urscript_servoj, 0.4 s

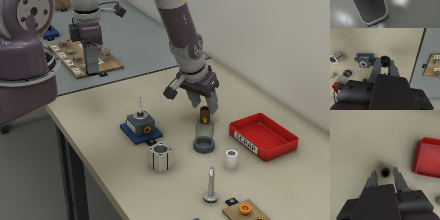R joints -1 70 25 58 -2 3 2, 610 -179 904, 40 1 -92, 2 -100 0, 46. L joints -20 36 35 88 0 20 168, 427 53 1017, 1 -1 -100, 53 85 0, 23. Torso joints 909. Base. Camera -362 -850 1587, 66 55 -51, 64 -77 0
servoj([-0.0196, 1.2300, 0.4283, 1.0166, -0.0273, 0.0510, 0.0263]) # right
rq_move(131) # right
servoj([-0.3533, 0.6281, 0.6023, 1.5401, 0.0080, 0.3529, 2.9335]) # left
rq_move(192) # left
set_torso([0.909])
set_base([0.000, 0.000, 0.0000])

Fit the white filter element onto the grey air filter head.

servoj([0.0664, 0.8555, 0.7191, 1.1463, -0.0492, 0.0030, 0.0520]) # right
rq_move(120) # right
servoj([-0.3535, 0.6470, 0.5724, 1.5610, 0.0075, 0.3420, 2.9342]) # left
rq_move(254) # left
set_torso([0.910])
set_base([0.000, 0.000, -0.0001])
